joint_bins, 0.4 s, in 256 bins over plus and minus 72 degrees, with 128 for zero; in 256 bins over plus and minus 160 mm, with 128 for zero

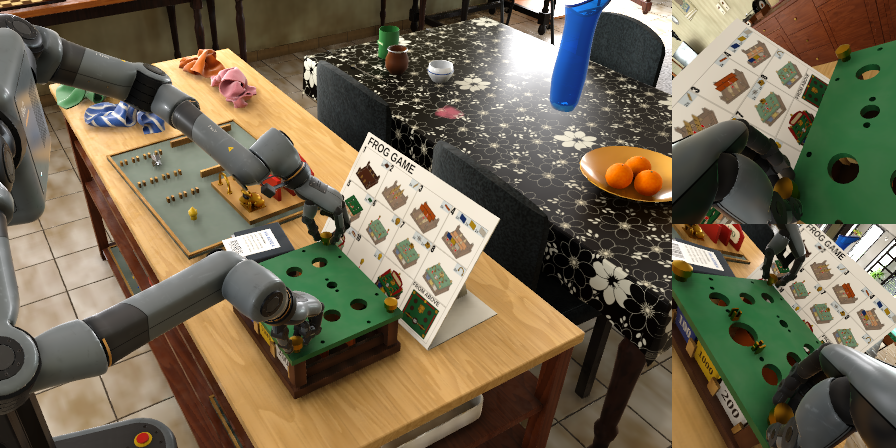R joints -2 62 -19 116 61 -50 -8, 495 -296 134, -1 0 -100, 79 61 -1, 17, tips 16 30 123, 25 63 124, 6 64 125, -13 41 58. L joints 52 31 -71 85 32 -52 51, 633 -10 132, 0 1 -100, -91 41 0, 17, tips 18 -30 123, 25 -64 124, 6 -64 124, -13 -42 57. Torso joints 768. Base. Camera 326 -1125 983, 23 78 -58, 96 -29 -1

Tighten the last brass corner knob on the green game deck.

120 98 127 134 56 103 203 6 128 127 128 128 129 128 128 128 128 128 129 127 144 132 122 115 206 146 26 6 128 125 126 128 130 127 128 130 127 128 127 127 128 128 128 128
